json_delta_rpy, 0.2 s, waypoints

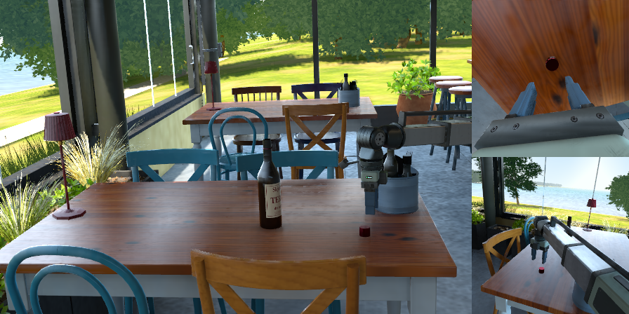R 578 -599 866, 0 0 -100, -98 20 0, 58. Camera 2374 -713 1442, -96 -16 -22, -15 99 -6

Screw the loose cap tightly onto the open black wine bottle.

{"arm": {"position": {"x": -13.7, "y": 0.8, "z": -22.3}, "rotation": {"roll": 0.0, "pitch": 0.0, "yaw": 6.5}}}
